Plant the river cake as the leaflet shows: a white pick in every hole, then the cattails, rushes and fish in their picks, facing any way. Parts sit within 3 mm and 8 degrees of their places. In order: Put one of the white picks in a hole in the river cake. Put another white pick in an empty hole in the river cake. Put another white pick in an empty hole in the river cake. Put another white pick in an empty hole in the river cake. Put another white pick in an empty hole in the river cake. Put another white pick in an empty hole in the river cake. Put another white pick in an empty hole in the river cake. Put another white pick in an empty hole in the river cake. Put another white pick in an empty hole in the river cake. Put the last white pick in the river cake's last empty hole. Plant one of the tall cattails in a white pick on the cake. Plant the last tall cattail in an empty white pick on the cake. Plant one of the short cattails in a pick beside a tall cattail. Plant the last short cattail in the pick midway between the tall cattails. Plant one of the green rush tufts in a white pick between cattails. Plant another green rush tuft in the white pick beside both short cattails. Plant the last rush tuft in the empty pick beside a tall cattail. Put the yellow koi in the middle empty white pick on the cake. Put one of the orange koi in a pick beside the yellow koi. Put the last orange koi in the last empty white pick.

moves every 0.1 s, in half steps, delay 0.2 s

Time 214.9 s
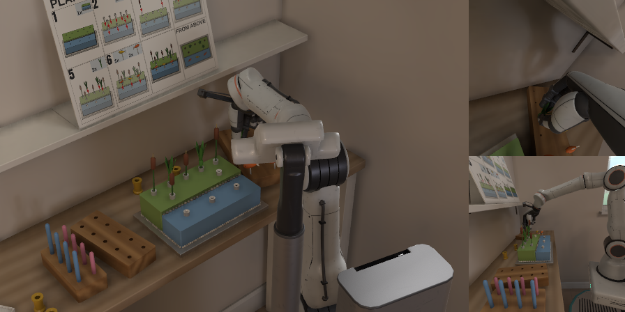C535 R498797690488599510522493597014t522547677i533581679m509583678r486557594l469555585e536722553

Rt500506498m500499499r500500499l501500499
Rt500510497i499497498m500497498r500500496l501501496
Rt501511497i499495498m499496498
Rm499495498r500500496l501501496
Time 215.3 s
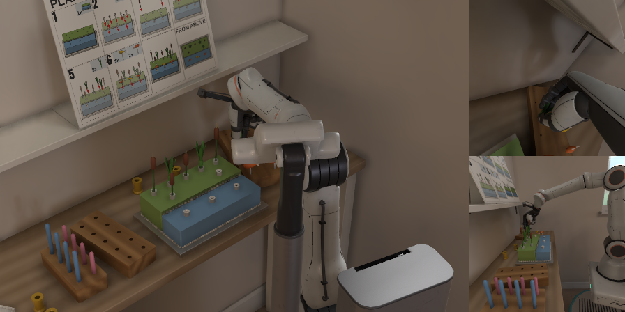C535 R498797690488599510522493597010t522549677i534578678m509581678r486557594l470555584e536722553

Rr500500496l501501497
Rr500500496l501501497
R502492499r499501496l500501497
R502480499r499501496l500500497
